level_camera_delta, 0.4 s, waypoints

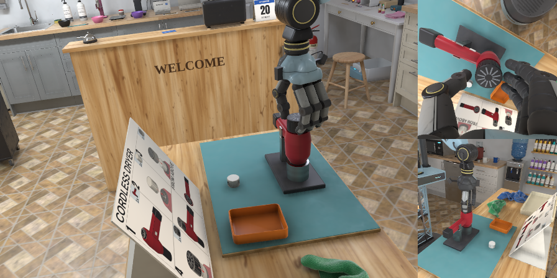R 191 422 891, 1 100 0, 49 0 -87, 70, tips 0 -47 176, 30 46 178, 0 46 178, -30 45 178. Camera 634, -5 46 89, 99 10 0

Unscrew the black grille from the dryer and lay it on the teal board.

R503500500500590500501t500500500i500500500m500500500r500500500
